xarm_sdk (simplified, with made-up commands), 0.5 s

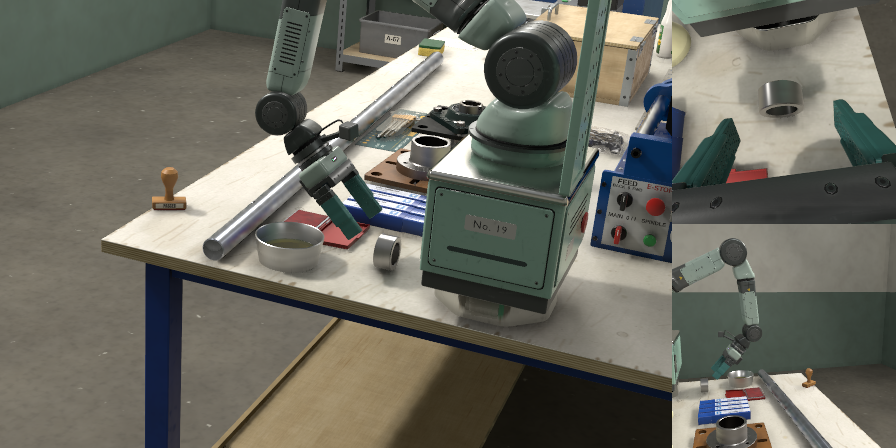R 242 -14 841, -69 -2 -72, -3 100 0, 94. Camera -327 1616 1543, 33 -86 -38, -92 -38 7
arm.set_servo_cartesian([242.3, -13.9, 840.7, -179.9, -43.7, -178.4])
arm.set_gripper_position(850)

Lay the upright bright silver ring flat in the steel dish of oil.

arm.set_servo_cartesian([212.5, -17.9, 790.4, -179.9, -43.8, -180.0])
arm.set_gripper_position(651)
